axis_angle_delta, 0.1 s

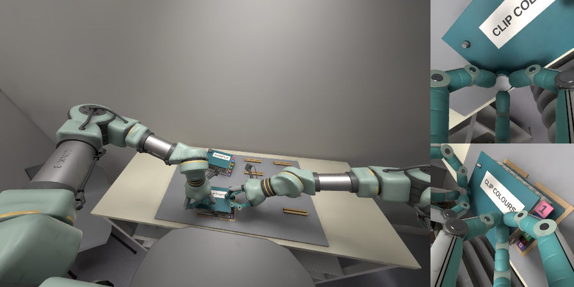R 397 -3 88, 0 77 -64, 0 -64 -77, 5, tips 0 -11 147, 9 5 147, -9 5 147. L 367 111 81, 0 0 -100, -19 -98 1, 18, tips 0 17 132, 15 -8 132, -15 -8 132. Base. Camera 108 12 630, 74 11 -67, 15 -99 0

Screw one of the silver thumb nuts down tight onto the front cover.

right position: 0.0 0.0 -0.2; rotation: -0.72 0.66 -0.20 0.2; gripper: 0.7; thumb: 0.0 0.0 0.0; index: 0.0 0.3 0.0; middle: 0.0 0.5 0.1
left position: 0.0 0.0 0.0; rotation: -0.11 0.51 -0.85 0.2; gripper: 2.2; thumb: 0.0 0.3 0.0; index: 0.3 -0.2 0.0; middle: -0.3 -0.2 0.0
